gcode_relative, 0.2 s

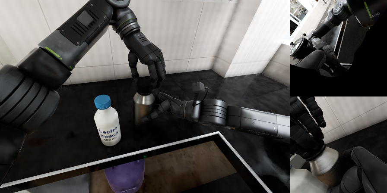R 453 -113 93, 8 93 -36, 100 -9 0, 64, tips 16 2 125, 21 80 125, 4 81 126, -13 81 122, -27 78 109. L 450 -116 206, -1 -6 -100, 80 59 -4, 42, tips 15 -19 124, 21 -76 126, 3 -75 126, -12 -68 122, -27 -71 109. Camera 144 -27 407, 75 -23 -62, -26 -96 3

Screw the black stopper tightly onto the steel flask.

T1 G91 G1 X0.0 Y0.0 Z0.0 A0.0 B0.0 C0.0 S49.1
T2 G91 G1 X-0.4 Y0.8 Z0.0 A0.2 B0.0 C-5.3 S27.0
